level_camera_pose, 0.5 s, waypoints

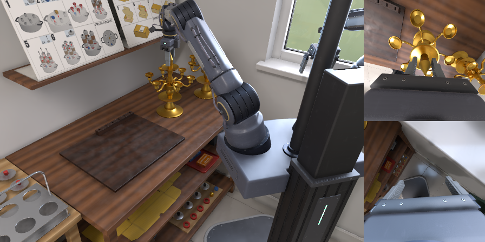R 592 495 1199, -2 97 26, 100 0 8, 110. L -42 525 1328, 0 100 1, 38 -1 93, 37. Base. Camera 799, 2 54 84, 100 -3 0
R648624550498597526600500508110 L490631582500600501538499593037 B500500500

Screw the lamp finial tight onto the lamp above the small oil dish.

L490631582500600501537499593022
